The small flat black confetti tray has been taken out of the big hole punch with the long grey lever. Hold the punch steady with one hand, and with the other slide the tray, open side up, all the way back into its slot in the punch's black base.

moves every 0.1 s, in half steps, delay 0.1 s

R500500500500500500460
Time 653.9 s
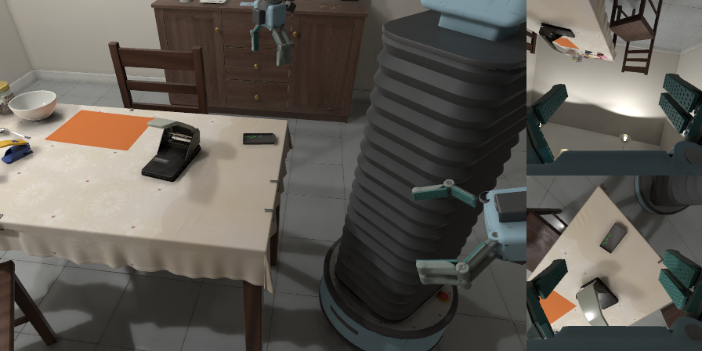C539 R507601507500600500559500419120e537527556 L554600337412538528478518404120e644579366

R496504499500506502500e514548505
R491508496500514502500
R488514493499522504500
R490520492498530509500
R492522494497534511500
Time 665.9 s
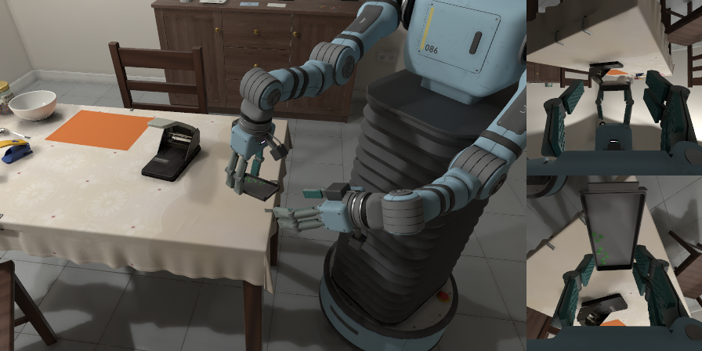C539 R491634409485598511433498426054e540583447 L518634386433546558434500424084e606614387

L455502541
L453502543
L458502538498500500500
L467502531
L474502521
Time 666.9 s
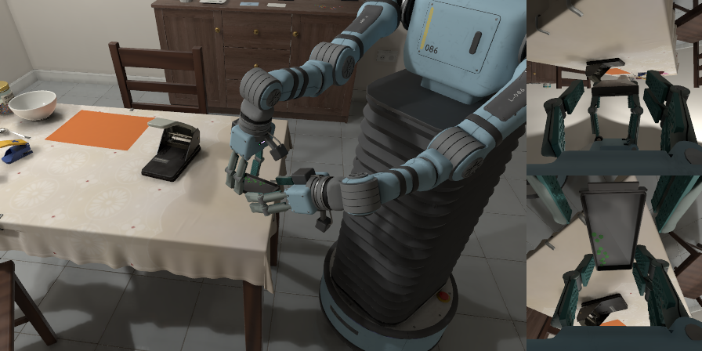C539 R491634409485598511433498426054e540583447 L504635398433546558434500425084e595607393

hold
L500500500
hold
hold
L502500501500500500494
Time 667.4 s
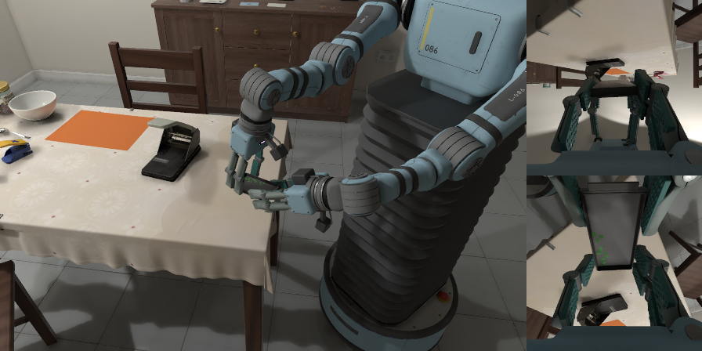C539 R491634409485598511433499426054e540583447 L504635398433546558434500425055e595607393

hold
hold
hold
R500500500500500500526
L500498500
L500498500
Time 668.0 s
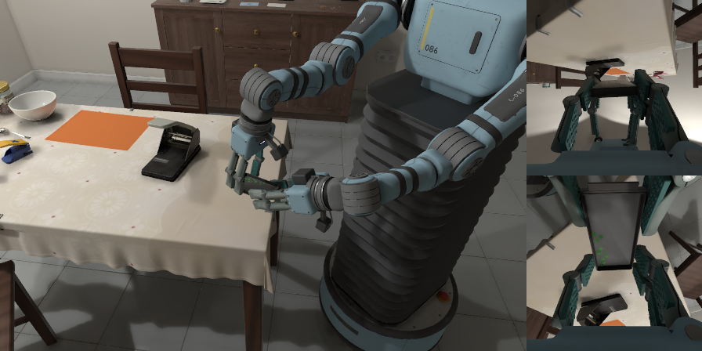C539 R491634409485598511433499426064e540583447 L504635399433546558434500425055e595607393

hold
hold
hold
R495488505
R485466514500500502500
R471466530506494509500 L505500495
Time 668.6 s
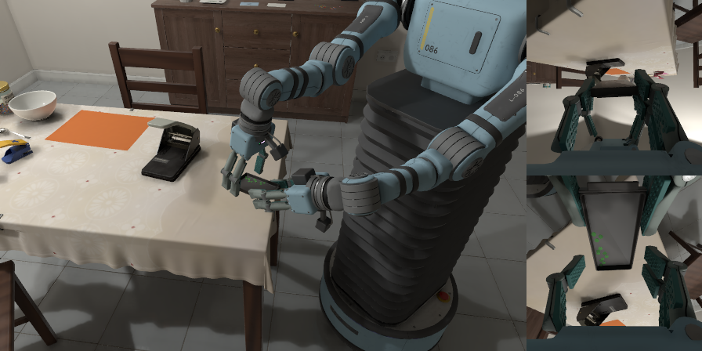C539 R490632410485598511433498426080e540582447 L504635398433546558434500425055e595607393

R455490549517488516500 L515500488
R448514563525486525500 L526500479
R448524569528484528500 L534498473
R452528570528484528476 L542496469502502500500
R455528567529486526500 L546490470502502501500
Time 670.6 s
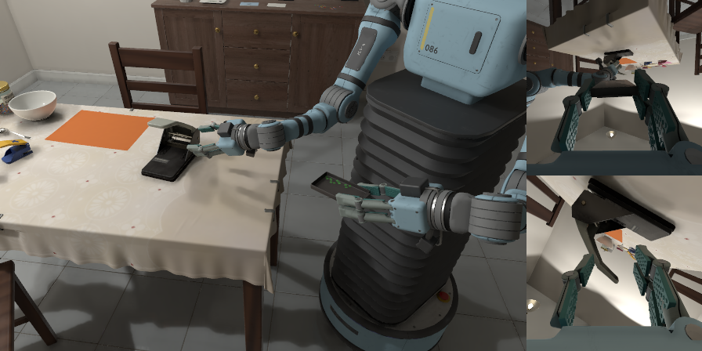C539 R459642462416530545475552418056e555623474 L548618374435539566429500430055e629617371

R491494523533480508500 L550474479503504503500
R491494521535480508500 L552474476503504503500
R492494518535480508500 L550474477505504503500
R493494514534482506500 L548474477505506503500
R493494514534482506500 L550474477503506503500
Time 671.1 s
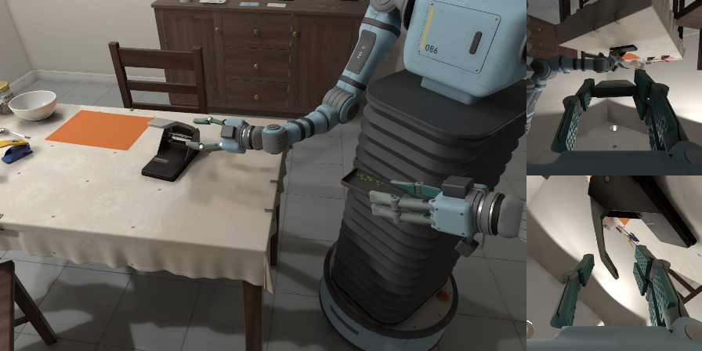C539 R456640467407512536484573434056e558627482 L560612368436536568427500431055e641614364

R493492512534480506500 L550474477503504503500
R494492510534482506500 L550474479505504503500
R496490509536482505500 L548472479505504503500
R496492509536482505500 L546476478503504503500
R496492507532484504500 L539480482503504503500
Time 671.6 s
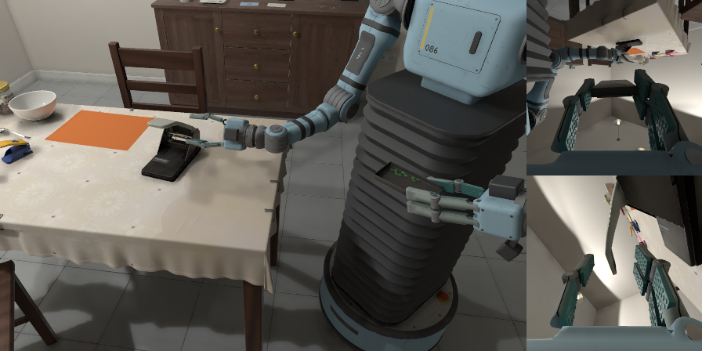C539 R455638469402499522490590458056e560630491 L573605363437533571425500434055e653608358

R497494505526488504500 L531482486
R499496504517492502500 L522486490
hold
hold
L500500498
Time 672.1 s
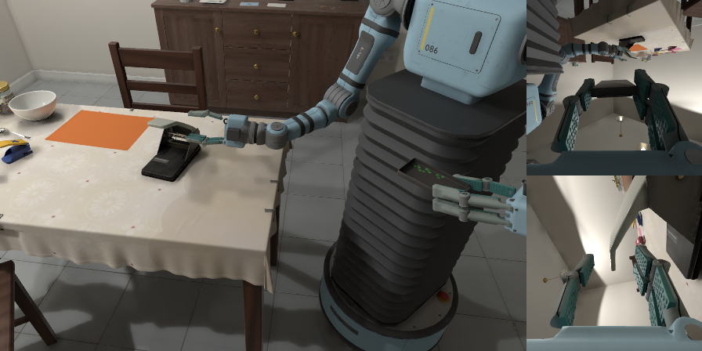C539 R454637471401494513491596472056e561630495 L579602360438531572424500435055e657605356

hold
L500500500
R488496501
R468492502500502500500
R448492505
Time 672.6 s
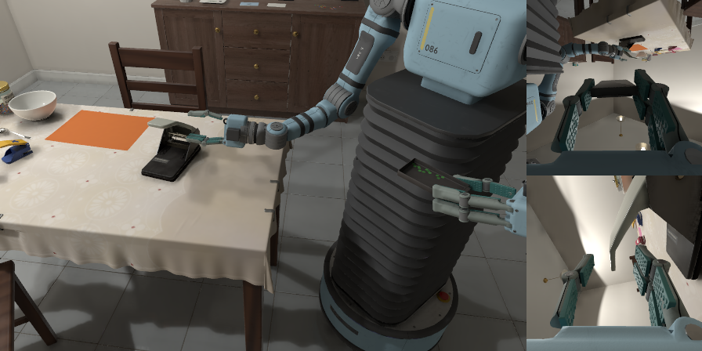C539 R452637471401494514490596472056e558629494 L579602360438531572424500435055e657605356

R436496508
R437496510
R448496507
R460498506
R470498504
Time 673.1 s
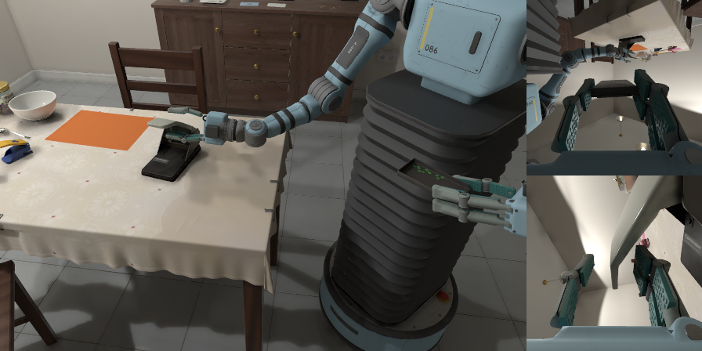C539 R439635472401494514490596472056e547623491 L579602360438531572424500435055e657605356

R482498503
R492500502
hold
hold
R500500500500500500460
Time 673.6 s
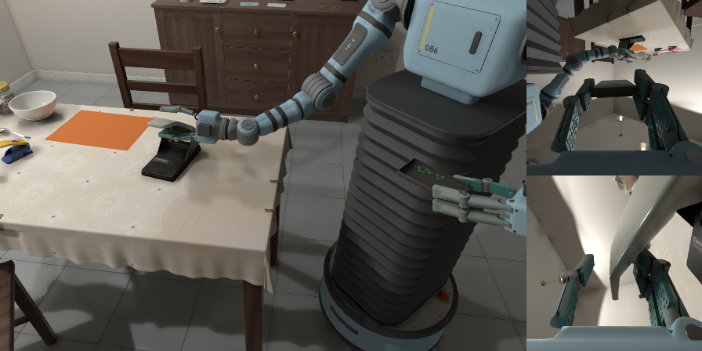C539 R435635473401494514490596472056e543620490 L579602360438531572424500435055e657605356

R500500500500500500460
R500500500500500500460
R500500500500500500460
R500500500500500500470
hold
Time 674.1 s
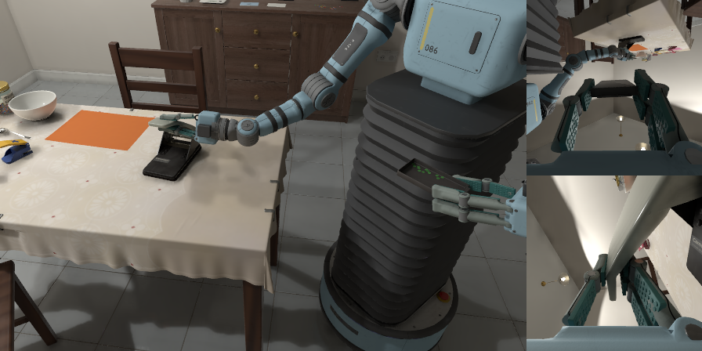C539 R435635473401494514490595472015e543620490 L579602360438531572424500435055e657605356

hold
hold
hold
hold
R500494500
R500488500
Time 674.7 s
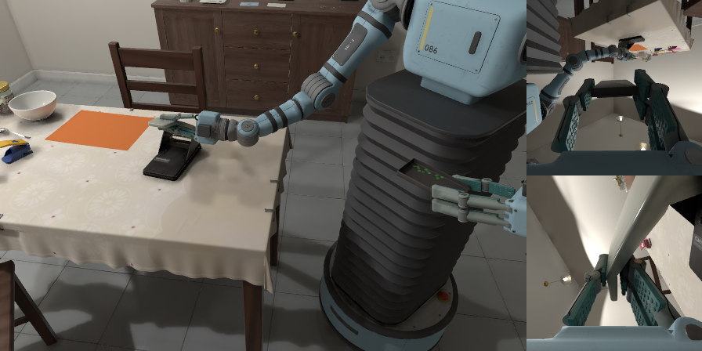C539 R435635473401493514489595471014e543620490 L579602360438531572424500435055e657605356

R500478500
R502468500
R502458500
R502450500
R502458501
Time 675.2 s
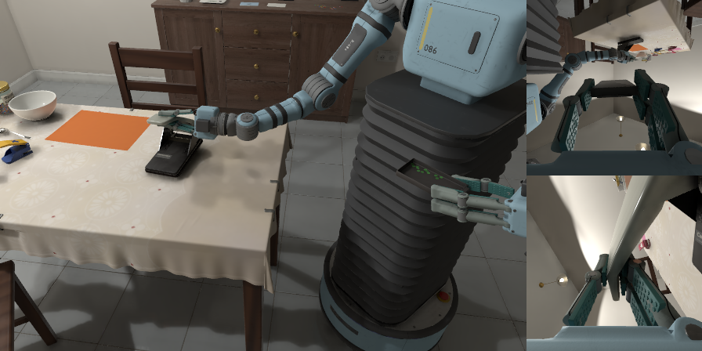C539 R434631473401496515492596472013e544621492 L578602360438531572424500435055e657605356

hold
hold
hold
R523484484502492501500
R546472470500480502500
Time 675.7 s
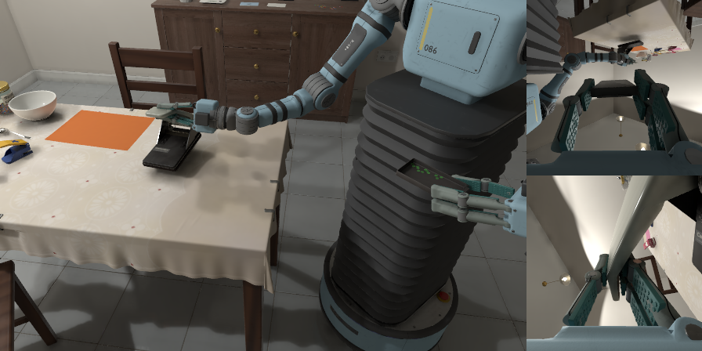C539 R434627473401495514491596472013e545623494 L578602360438531572424500435055e657605356

R569460455500470502500
R580448449501464506500
R583446446500460508500
R581446446501458510500
R579448447501458510500
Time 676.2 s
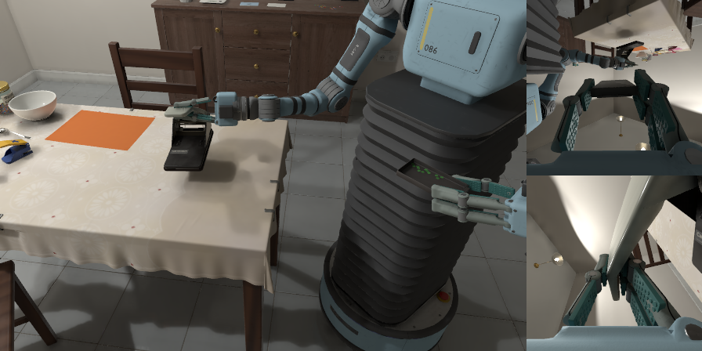C539 R450619462401498489501595470013e557629502 L579602360438531572424500435055e656605356

R575448448500458508500
R574448450500458508500
R572448452500458508500
R574450452498458507500
R573450454498458507500
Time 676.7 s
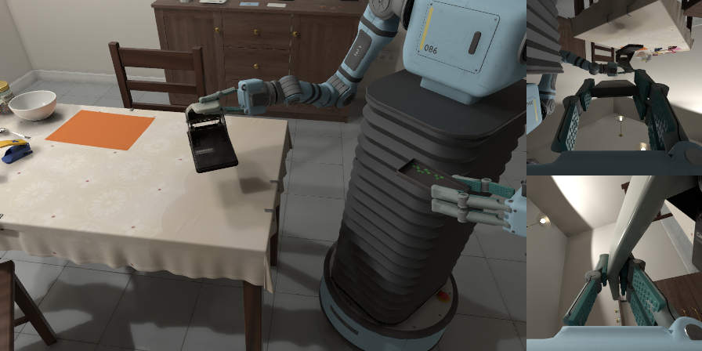C539 R472608448413496451511595473013e564630515 L579602360438531572424500435055e656605356

R572452457500458506500
R572452459500456506500
R573454461499456504500
R572454465499458504500
R572452467499458504500
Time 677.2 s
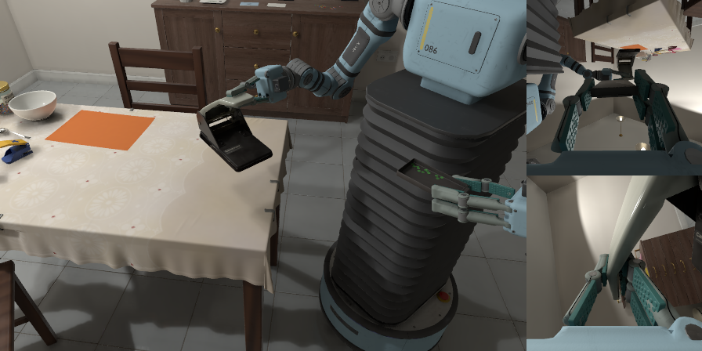C539 R489598437435495424520595477013e560626524 L579602360438531572424500435055e657605356

R570454468499458504500
R569454470499458504500
R568456474499458504500
R564458477499458504500
R562460478499458504500
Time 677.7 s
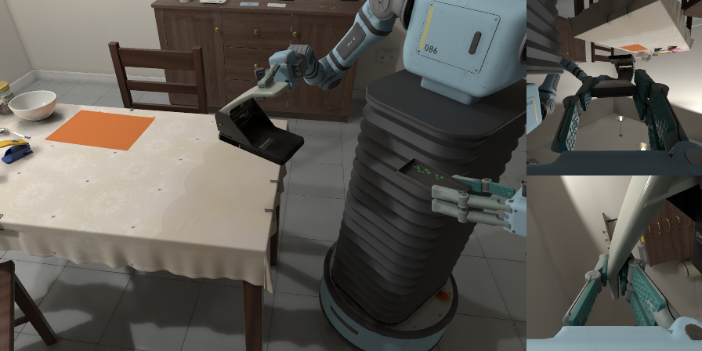C539 R506588429467495406527595486013e552621528 L579602360438531572424500435055e657605356

R559462481499460502500
R557464481499460502500
R556466484499460502500
R554466486499460502500
R553468488499460502500
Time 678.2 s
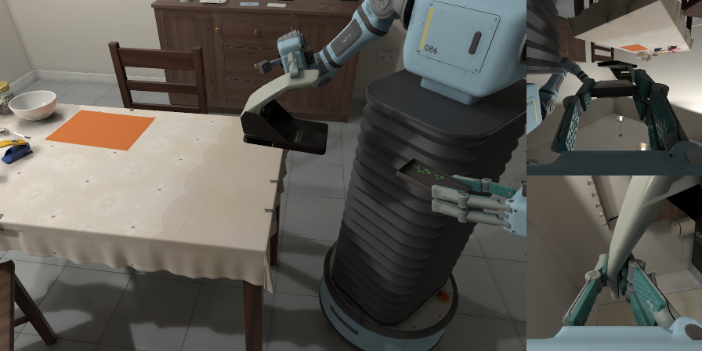C539 R521581424503495400530595496013e545618522 L579602360438531572424500435055e657605356

R551468489497458503500
R549470489496458501500
R545472490498462500500 L500498502
R543474491499462502500 L494496510500500502500
R543474491497460503500 L485494522
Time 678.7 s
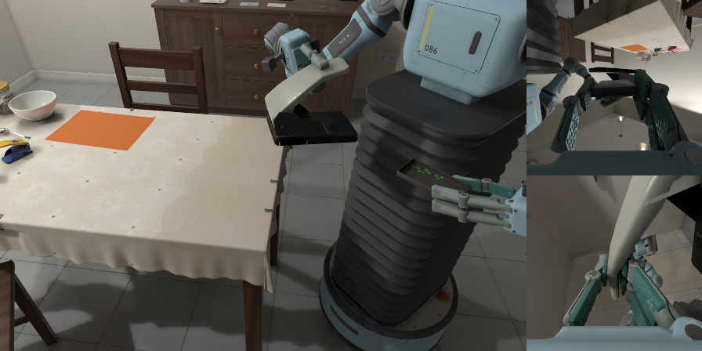C539 R533575421538495408530595507013e539618507 L578602360438531572424500435055e656605356

R542476493496460501500 L474494534499500502500
R540478494498462500500 L465492542497500503500
R538480494498462500500 L462490547497500505500
R538482494496464501500 L462488547
R532484496496470501500 L469490539499500504500
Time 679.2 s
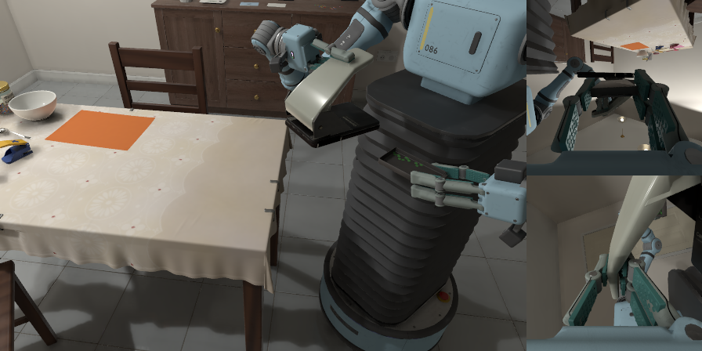C539 R543570419569494428525595517013e537615487 L570600370438531572424497435055e649610360

R524486498499476502500 L478492528
R515490500499486502500 L489494515
R506494500 L498496507
hold
hold
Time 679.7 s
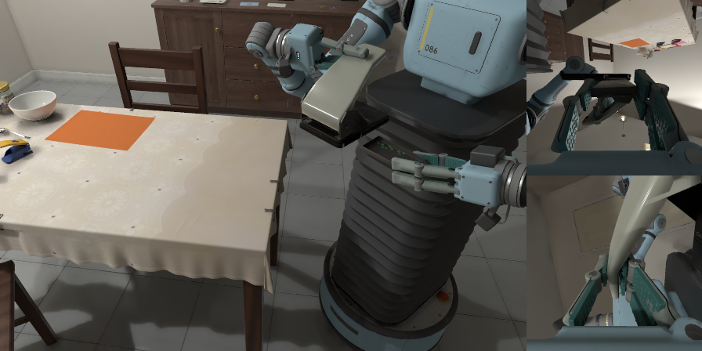C539 R547569419579494439522596520013e537613481 L566599374437531572424496435055e645612362

hold
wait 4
L495500512499498502500
L484502519497496505500
L479502522496494507500
L481500521496494509500
